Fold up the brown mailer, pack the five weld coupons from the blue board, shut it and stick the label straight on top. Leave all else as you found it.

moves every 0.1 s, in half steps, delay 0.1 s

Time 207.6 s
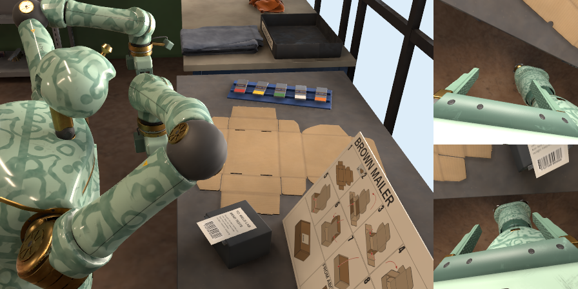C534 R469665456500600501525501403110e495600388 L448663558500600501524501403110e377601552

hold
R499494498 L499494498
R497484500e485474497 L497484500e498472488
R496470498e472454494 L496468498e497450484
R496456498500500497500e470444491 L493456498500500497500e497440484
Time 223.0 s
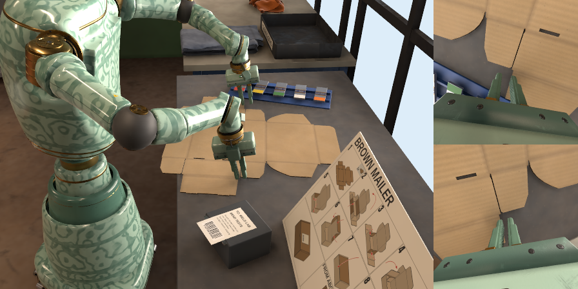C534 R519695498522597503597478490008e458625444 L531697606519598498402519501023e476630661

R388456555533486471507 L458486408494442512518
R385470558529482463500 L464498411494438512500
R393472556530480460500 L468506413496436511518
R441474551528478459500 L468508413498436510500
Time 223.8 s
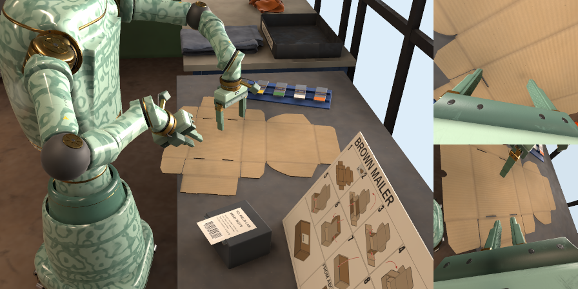C534 R490680518558564549576435495020e428631426 L516696567503600501437503422096e488627632

R408538542510486461500e437560505 L489516473500482503500
R393546546508488462500e432566511 L494518489498492501500
R399540544506490467540e437564518 L497518493498494501500
R436524526504494479540 L499516496
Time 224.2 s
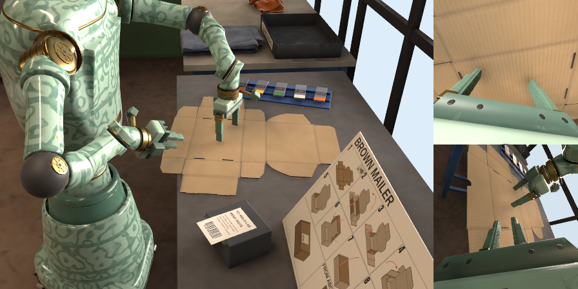C534 R471688528568539562552415496038e412646428 L513700559500600500454500411100e489630625

R478508508501496492539 L499514498
R498502501 L501510502
R503500500500500500500
hold
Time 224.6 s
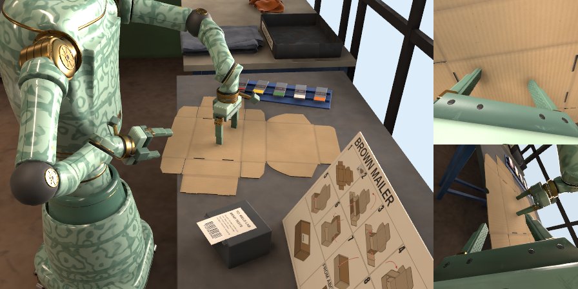C534 R465690530569534564547412496093e410648428 L513701558500600501455501411100e489630624

hold
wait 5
R502502499
hold
hold
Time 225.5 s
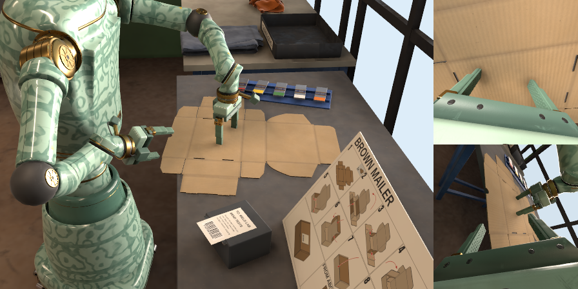C534 R466690530570534563547412496092e410648428 L513701558500600501455501411100e489630624

R503500503
R509506514
R516512523
R519514526
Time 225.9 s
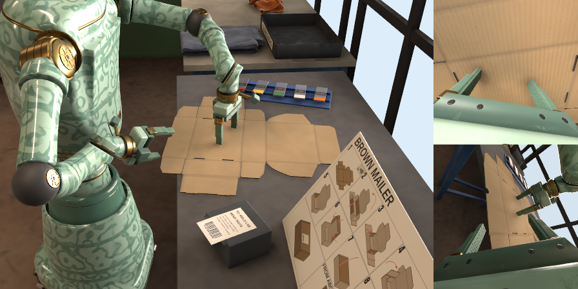C534 R466691531570534563547412496092e411649429 L513701558500600501455501411100e489630624

R519514526
R517514527
R517514527500500500460
R511508517500500500460
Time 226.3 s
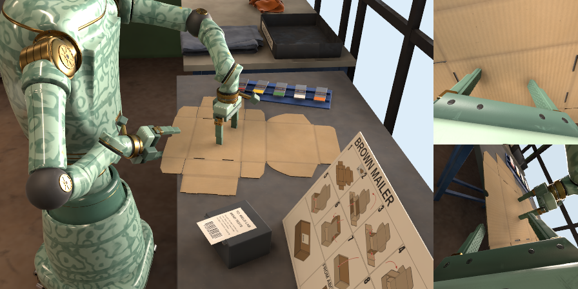C534 R471694537570534563547412496092e416657435 L513701558500600501455501411100e489630624

R504502505500500500460
R503498500500500500460 L498510501
R503498500500500500460
R503498500499500498483
